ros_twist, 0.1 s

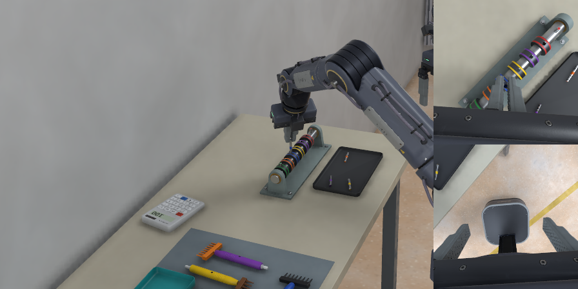R 444 -33 250, 0 0 -100, 0 -100 0, 110. L 666 286 123, 40 -7 -91, -19 -98 0, 6. Camera -886 1056 1032, 83 -30 -47, -38 -92 -9

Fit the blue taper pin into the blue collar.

right_twist: {linear: {x: 0.000, y: 0.000, z: 0.000}, angular: {x: 0.00, y: 0.00, z: 0.00}}
right_gripper: {position: 0.110}
left_twist: {linear: {x: -0.004, y: 0.001, z: -0.022}, angular: {x: 0.04, y: 0.00, z: 0.00}}
left_gripper: {position: 0.000}
